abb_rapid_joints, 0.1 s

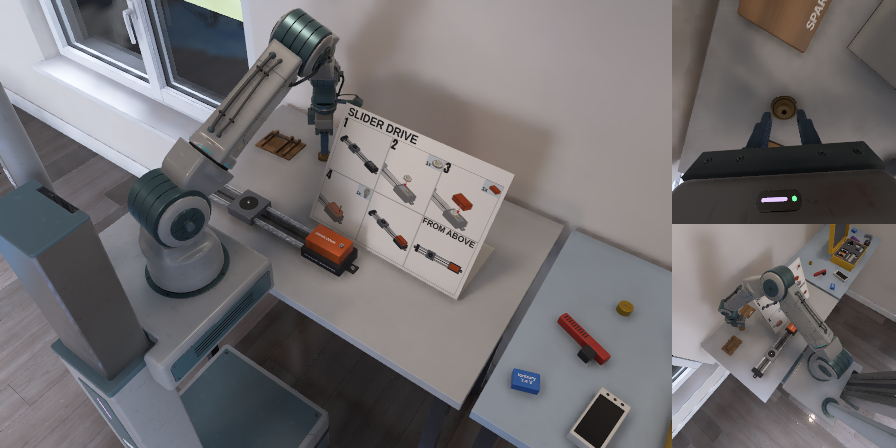R joints 12 56 30 87 -34 46 87, 634 78 43, 0 0 -100, -82 -57 0, 36. Torso joints 600. Base. Camera -325 -625 960, 57 39 -72, 57 -82 0
MoveAbsJ [11.7,55.8,29.8,87.4,-34.3,46.2,87.0], vmax, fine, tool0;
g_MoveTo 36.2;
Set_torso [600.2];
Set_base [0.0,0.0,0.0];

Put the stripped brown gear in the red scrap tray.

MoveAbsJ [11.0,57.6,28.6,87.0,-34.9,44.6,87.3], vmax, fine, tool0;
